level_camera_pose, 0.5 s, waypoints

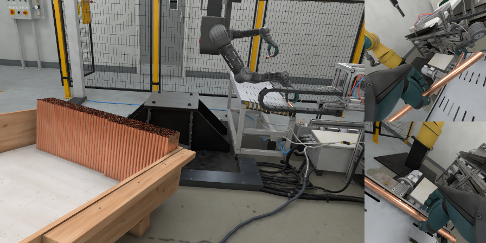R 878 618 2033, 0 100 0, 100 0 -9, 29, tips 15 24 124, 21 69 126, 4 69 125, -12 70 122. L 807 334 2444, -1 100 1, -84 -1 54, 14, tips 14 -33 124, 21 -61 125, 4 -62 124, -13 -60 122. Base. Camera 1145, 2 38 93, 100 -4 0
R719655758500600500600500491029t500500500i500500500m500500500r500500500 L702583861499600501416499554014t500500500i500500500m500500500r500500500 B500500500

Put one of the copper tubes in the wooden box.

R718657757501600501600499491030 L702583861499600501416499554000t500481493i499513495m500502499r501504498
